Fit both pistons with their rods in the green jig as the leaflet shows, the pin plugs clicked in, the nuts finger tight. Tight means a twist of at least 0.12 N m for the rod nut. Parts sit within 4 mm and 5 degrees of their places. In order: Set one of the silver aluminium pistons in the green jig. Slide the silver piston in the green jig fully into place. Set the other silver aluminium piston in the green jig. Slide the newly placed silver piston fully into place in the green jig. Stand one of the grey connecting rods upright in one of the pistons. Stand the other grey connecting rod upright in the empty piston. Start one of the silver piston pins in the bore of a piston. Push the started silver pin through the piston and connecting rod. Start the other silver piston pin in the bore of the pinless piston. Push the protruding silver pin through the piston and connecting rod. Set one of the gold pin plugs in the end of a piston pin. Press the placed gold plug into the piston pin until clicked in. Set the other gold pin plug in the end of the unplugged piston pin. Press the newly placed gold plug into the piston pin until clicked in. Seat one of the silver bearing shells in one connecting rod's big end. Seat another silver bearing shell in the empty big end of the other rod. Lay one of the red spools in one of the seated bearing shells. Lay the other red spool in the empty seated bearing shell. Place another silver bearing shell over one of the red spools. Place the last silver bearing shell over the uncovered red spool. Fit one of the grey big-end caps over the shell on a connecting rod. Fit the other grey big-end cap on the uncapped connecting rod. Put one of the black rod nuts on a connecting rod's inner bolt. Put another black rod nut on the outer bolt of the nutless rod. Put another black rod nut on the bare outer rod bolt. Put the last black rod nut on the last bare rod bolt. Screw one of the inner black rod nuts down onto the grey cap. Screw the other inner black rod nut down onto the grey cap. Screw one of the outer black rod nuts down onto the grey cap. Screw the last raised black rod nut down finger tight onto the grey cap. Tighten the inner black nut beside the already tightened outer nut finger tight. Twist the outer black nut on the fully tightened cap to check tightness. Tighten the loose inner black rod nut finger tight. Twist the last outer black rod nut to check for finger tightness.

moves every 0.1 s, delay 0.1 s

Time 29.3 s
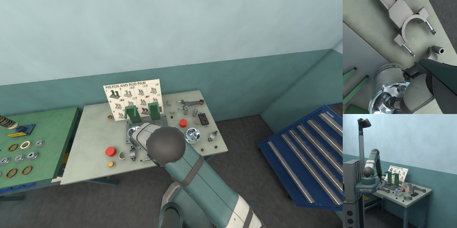C555 R438689338465547581484582446037t515516624i521570625m507567626e498569275 E540555

R504498499502501504500t500501500i501510499m499510499
R504498499502501503500i501508500m498509500
R504497499502501504500i501507500m498507500
R504497499502501504500m497506500
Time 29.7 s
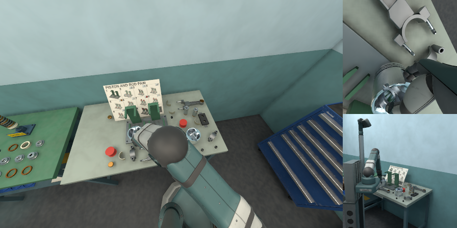C555 R439687337464542583479583449045t515517624i521578625m505577625e499567274 E540555

R503497498502501504500
R503498494i500501500
R503499490501500502500m498500500
R503500488500500502500i500498500m499499500
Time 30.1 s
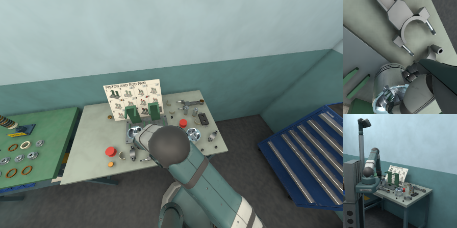C555 R441686335463539584475584451048t515517624i521580625m503580625e500565273 E540555

R503500488i500497500
R503500488499500501500i500496500m501498500
R503500488m502498500
R503500488500500501500
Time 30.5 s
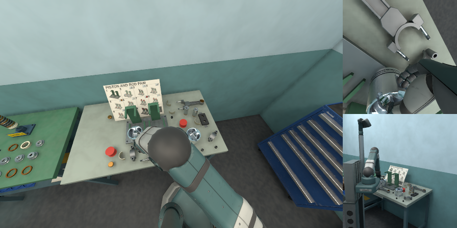C555 R442686330463539584474583450045t515517624i521577625m503578625e500564272 E540555

R503500490500500502500m501499500
R502500493
hold
hold
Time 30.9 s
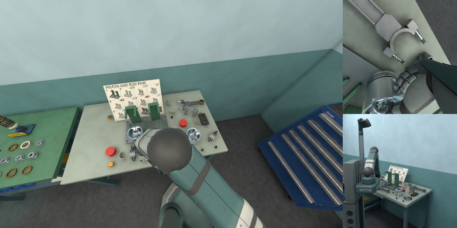C555 R443686327462538584473582450045t515517624i521576625m504577625e499563271 E540555

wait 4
R500501500
hold
R500500500
hold
R500499500499500499500
R499496501497499496500
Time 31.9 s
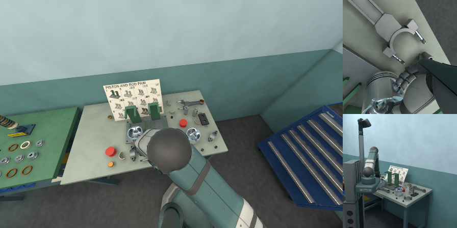C555 R443686327462538584473582450045t515517624i521576625m504577625e499563271 E540555

R497491501495498491500
R495486502490497485500
R494482504487496481500
R494483506488496483500
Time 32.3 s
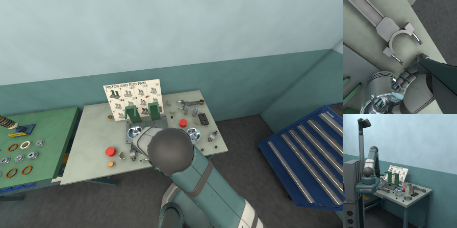C555 R441683328467552579487580441045t515517624i521576625m504577625e500561270 E540555

R495488507491497487500
R496494510
R497498513499500497500
R497499514500500499500
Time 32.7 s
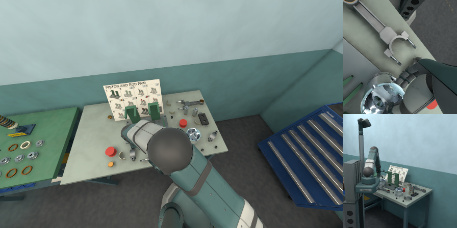C555 R440679331473565571501574433045t515517624i521577625m504578625e500563271 E540555

R497500517m500498500
R497501518m500497500
R497500519
R497500519501500500500i500498500m500496500
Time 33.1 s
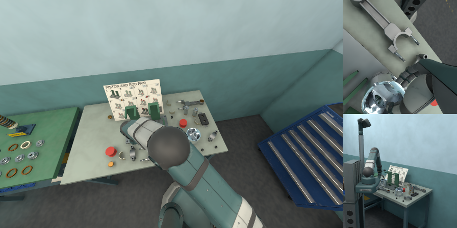C555 R438679336474565571502574433046t515517624i521577625m504579625e499566274 E540555

R496500520
R497500520m500495500
R497500519501500500500i500498500
R498500516
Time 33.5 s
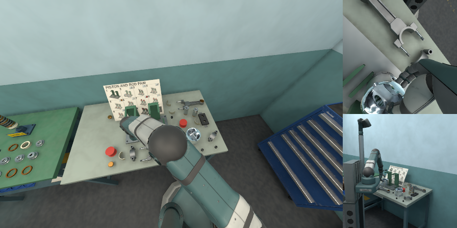C555 R437679343475565571503574433045t515517624i521577625m504578626e498570277 E540555

R498500514
R499500512m500496499
R499500510m500495499
R500500507i500498500
